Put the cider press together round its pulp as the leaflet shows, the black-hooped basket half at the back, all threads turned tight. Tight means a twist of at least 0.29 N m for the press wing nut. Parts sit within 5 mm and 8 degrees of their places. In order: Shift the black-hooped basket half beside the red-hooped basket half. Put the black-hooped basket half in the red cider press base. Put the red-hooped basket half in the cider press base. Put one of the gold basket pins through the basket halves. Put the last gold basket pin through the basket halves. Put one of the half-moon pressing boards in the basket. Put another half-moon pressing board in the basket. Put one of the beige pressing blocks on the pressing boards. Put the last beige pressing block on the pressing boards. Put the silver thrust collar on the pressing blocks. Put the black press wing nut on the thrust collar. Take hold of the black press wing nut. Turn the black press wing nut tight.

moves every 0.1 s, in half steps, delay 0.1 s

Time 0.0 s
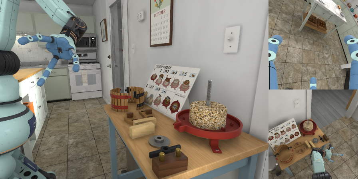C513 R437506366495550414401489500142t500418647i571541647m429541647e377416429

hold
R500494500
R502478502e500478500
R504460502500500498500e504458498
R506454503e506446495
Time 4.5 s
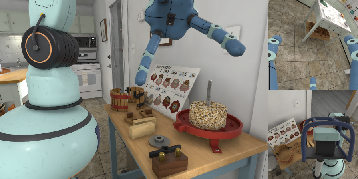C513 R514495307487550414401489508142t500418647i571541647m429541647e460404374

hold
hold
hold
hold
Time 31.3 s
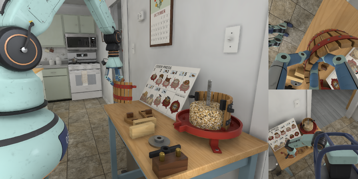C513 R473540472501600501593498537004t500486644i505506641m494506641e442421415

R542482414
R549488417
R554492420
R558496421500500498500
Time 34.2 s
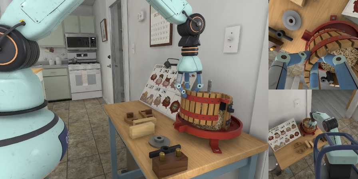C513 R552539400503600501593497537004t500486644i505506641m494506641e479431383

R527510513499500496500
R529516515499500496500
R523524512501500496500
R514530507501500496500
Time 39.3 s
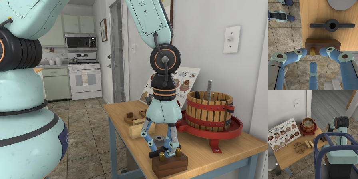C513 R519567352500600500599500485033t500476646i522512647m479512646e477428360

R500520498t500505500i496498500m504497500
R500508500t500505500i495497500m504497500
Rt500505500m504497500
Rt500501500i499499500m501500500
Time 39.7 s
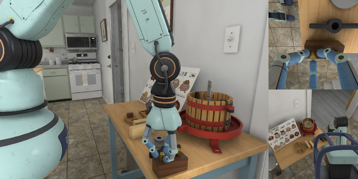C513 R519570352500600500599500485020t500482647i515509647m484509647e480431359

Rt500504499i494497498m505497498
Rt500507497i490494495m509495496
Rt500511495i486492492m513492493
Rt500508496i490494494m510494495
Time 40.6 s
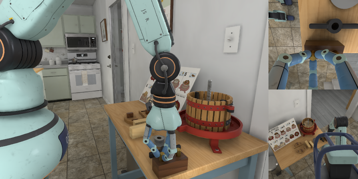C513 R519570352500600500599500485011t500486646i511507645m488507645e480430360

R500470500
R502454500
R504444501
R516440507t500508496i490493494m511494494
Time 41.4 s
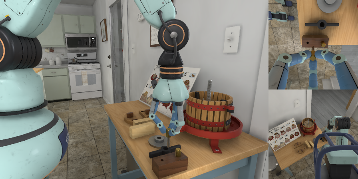C513 R526551355500600500599500485011t500486646i511506646m488507645e471422363

R585456538
R585458540
R587456540500500500500
R590456541
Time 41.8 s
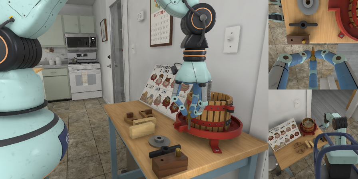C513 R543541363500600500599500485011t500486646i511506646m488507645e475425366

R590458541
R585460538
R581462539
R575472538
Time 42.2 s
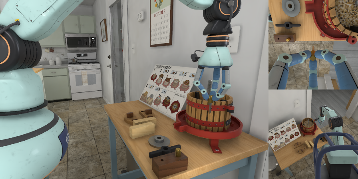C513 R562531372499600500599501484011t500486646i511506646m488507645e483434370

R569484537
R562494537
R556500534
R549504531
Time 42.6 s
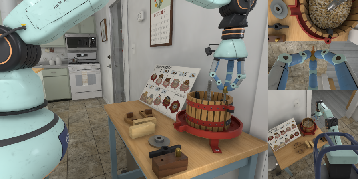C513 R577527380499600500599501484011t500486646i511506646m488507645e493448374

R542504526
R530504518
R516502511
R507500505500500500500
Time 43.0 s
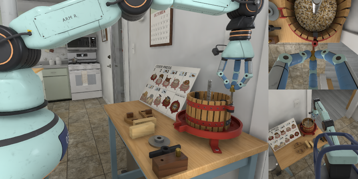C513 R586528385499600500599501484011t500486646i511506646m488507645e500463376

hold
hold
hold
R500508500
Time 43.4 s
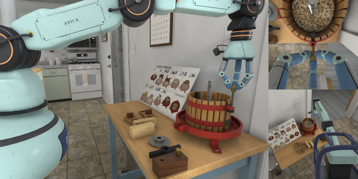C513 R587528386499600500599501484011t500486646i511506646m488507645e501466377

R498516502498500500500
R498528502498500502500
R498538500
R500544498
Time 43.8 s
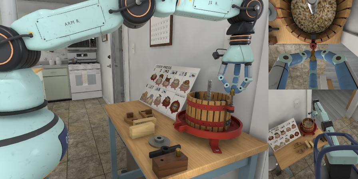C513 R587532386498600499599502484011t500486646i511506646m488507645e501467377

R500544500
R500536500
R500526500
R500514500
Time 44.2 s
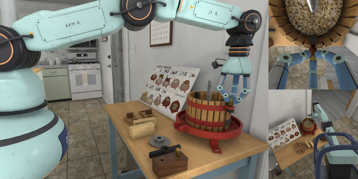C513 R587541386498600499599502484011t500486646i511506646m488507645e502469377

Rt500509495i490492494
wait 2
Rt500505498i495496497m506497497
R500500500t500500501i499500500m501500500
Rt500498500i502501500m498501500
Rt500497500i502501500m498501500
hold
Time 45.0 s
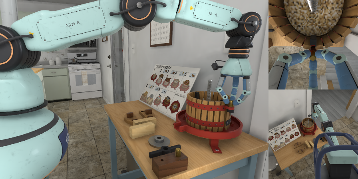C513 R587542386498600499599501484013t500485646i512507646m487507646e502469377

Rt500499500
hold
Rt500499500i502502500m499501500
Ri503502501m499501501
Rm498501501
hold
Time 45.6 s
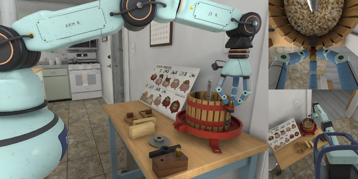C513 R587542386498600499599501484020t500482646i515509646m485509646e502469377

R500496500
R500488500
R493480497499496496500t500499501
R482476491500492490500
R468480484500484482500t500493500i506503500m494504500
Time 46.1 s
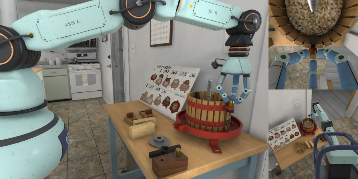C513 R586540386500600499599500485021t500482646i516509647m484509646e501466377

R457496476501478473500t500494500
R447506472500474469500
R434516466495468462500
R423526462491462457500
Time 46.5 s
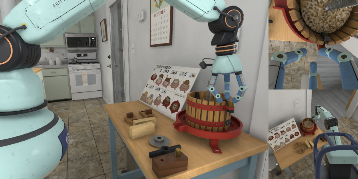C513 R579538382518598501598482501033t500475647i521512647m479512646e488441374

R417530459488460468500
R414532456482460483500
R418534455479460498500
R422534458480460512500
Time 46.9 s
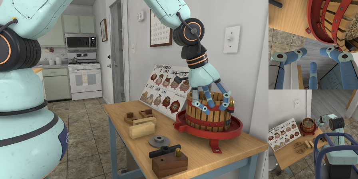C513 R562544373540591501587461531034t500475647i522512647m478513646e475425371

R422534456482458524500
R424532456485458536500
R429534459490460541500
R438536463494462542500
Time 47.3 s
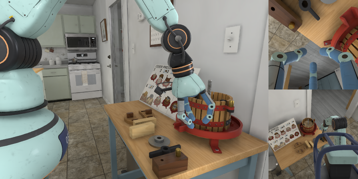C513 R545551363526596499577480561034t500475647i522512647m478513646e473424367

R452540473499470535500
R470538482501480524500
R484532491501490514500
R493522495
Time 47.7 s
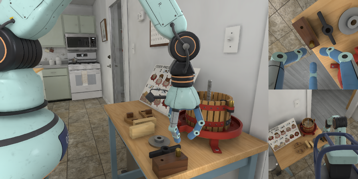C513 R534559357502600500564498577034t500475647i522512647m478513646e478428363

R498512498
hold
hold
hold
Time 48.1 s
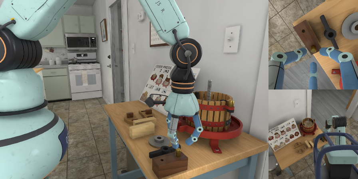C513 R532563357500600500562500578034t500475647i522512647m478513646e481431363

R500510502
R500520502
R500528502
R500532500t500505500i495498500m505497500
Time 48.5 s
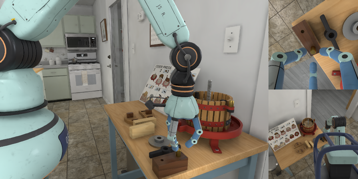C513 R533565357500600500563500578034t500475647i522512647m478513646e482432363

R500528500m509495500
R500516500t500505500i495497500
Rt500505500i495497500m504497500
R500502500t500503500i498498500m501500500
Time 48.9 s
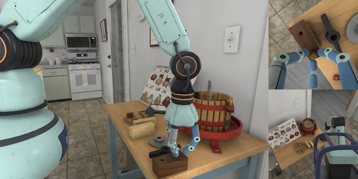C513 R533570357500600500563500578022t500480647i517510647m485509647e485435363

Rt500504499i495497498m504497498
Rt500505500i495497500m504498500
Rt500505500
Rt500501500i499500500m499500500
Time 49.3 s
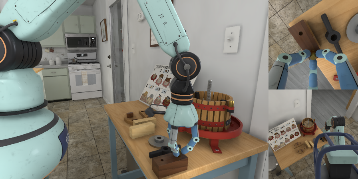C513 R533570357500600500563500578013t500485647i513507647m488507646e485436363

Rt500504497i495497496m505497497
Rt500508495i490494493m510494494
Rt500510494i487492492m513493492
Ri488493493
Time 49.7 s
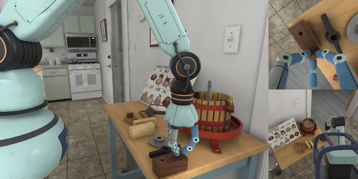C513 R533570357500600500563500578011t500486646i512507646m489506646e485436363

hold
Rt500509496m511494494
hold
hold
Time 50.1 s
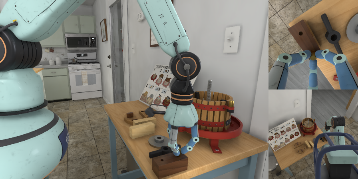C513 R533570357500600500563500578011t500486646i511507646m489506645e485436363

R500496500
R500492500
R500482500
R500470500
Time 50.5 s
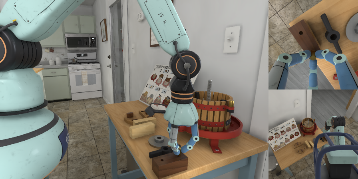C513 R533569357500600500563500578011t500486646i511507646m489506645e484435363

R500454500
R501444504
R505438515i489492494
R512436528
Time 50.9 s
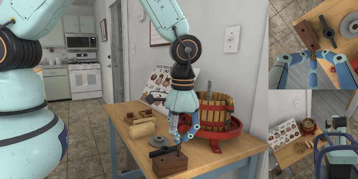C513 R533559358500600500563500578011t500486646i511507646m489506645e479429363

R521438545
R528438560
R533440573
R536444579
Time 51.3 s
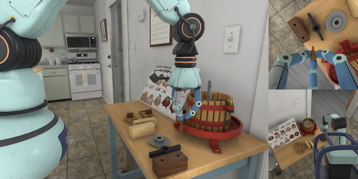C513 R538545369500600500563500578011t500486646i512507646m489506645e474424368

R536446580500500500500
R535448583
R532456588
R528468592
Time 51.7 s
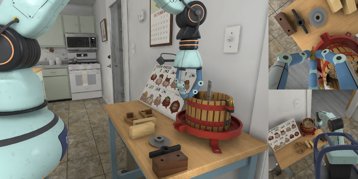C513 R545533387500600500563500578011t500486646i512507646m489506645e473424376

R527478597
R528482599
R526484599
R526486601
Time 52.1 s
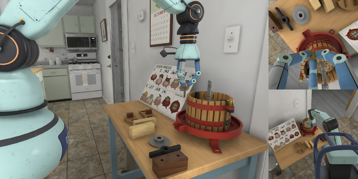C513 R551528408500600500563500578011t500486646i511507646m489506645e475428384

R529490594
R531494586
R538500568i489492493
R545504550
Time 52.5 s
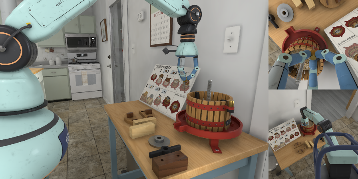C513 R557526427500600500563500578011t500486646i512507646m489506645e480436394

R545508534
R541510522
R529508513
R518504507
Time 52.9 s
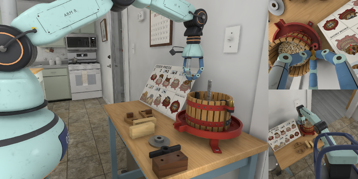C513 R566528434500600500563500578011t500486646i511507646m489506645e487450399

R509502502
hold
hold
hold
R502506500
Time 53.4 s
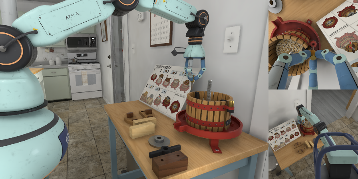C513 R568528434500600500563500578011t500486646i511507646m489506645e489453400

R502516502500500498500
R502528502
R500536502
R500542500
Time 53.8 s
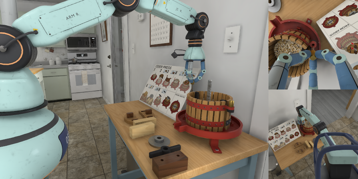C513 R569531435501600500563499578011t500486646i511507646m489506645e490454400

R500544500
R500538500
R500528500
R500516500
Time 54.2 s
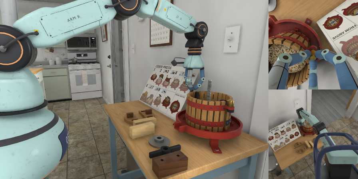C513 R569540435501600500563499578011t500486646i511507646m489506645e491457401

Ri490491493
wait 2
Rt500505498i494496497m506497497
Rt500501500i499500500m500500501
R500500500t500498500i502501500m498501500
Rt500497500i502501500m498501500
hold
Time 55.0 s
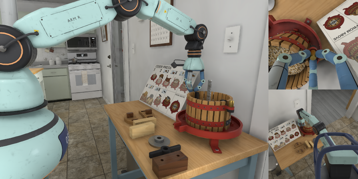C513 R569542435501600500563499578014t500484646i513508646m488507646e491458401

hold
Ri501501500m498501500
R500500500i502501500
Rm497502501
Rt500499501i502501501
hold
R500496500t500499500
R500488500
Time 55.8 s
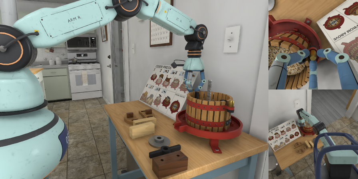C513 R569542435501600500563499578021t500481647i516509646m484509646e491458401

R496478501500504498500
R491474504503512495500
R479476508504524489500t500492500i507504500m493504500
R465486511504536481500
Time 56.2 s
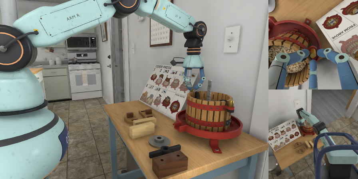C513 R568538435503600501566498575021t500481646i516509647m484509646e489454400

R456496515509548476500t500494500
R448506516517556472500
R448512516524556475500
R446512517528556478500
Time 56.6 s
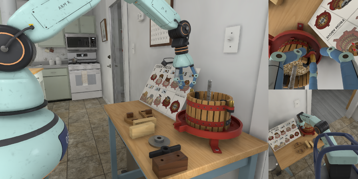C513 R560537438521598505585480548036t500474646i523513647m477513646e478437400

R446514517535556481500
R449514518540554486500
R451518518536552497500
R449520518528554509500
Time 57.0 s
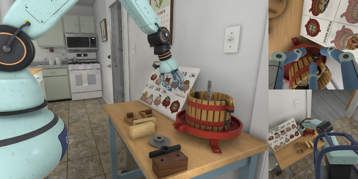C513 R549540443539591517592460503037t500474646i523513647m477513646e468427398

R449526520524556516500
R445530521520556520500
R443536521520558520500
R443538519518558521500
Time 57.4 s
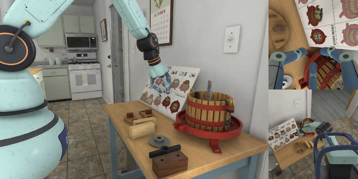C513 R537546447537591518587473459037t500474646i523513647m477513646e465426401

R445538519516558521500
R443538519514560520500
R447540521510558518500
R453542520507556517500
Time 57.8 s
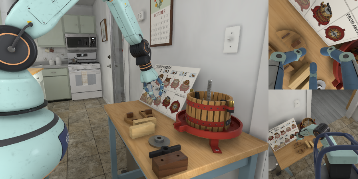C513 R525554451531594515563492423037t500474646i523513647m477513646e464427406

R465542517504546511500
R478540513502532508500
R491534508501518504500
R499524504
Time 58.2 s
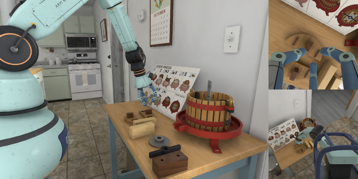C513 R517563455526596509534500406037t500474646i523513647m477513646e464432413

R502512502
R502506500
hold
R500500500
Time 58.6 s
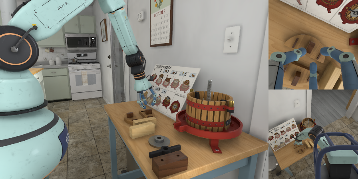C513 R517566455526596508531500405037t500474646i523513647m477513646e466435415

hold
R500506502
R503516504
R505528505
R509538504
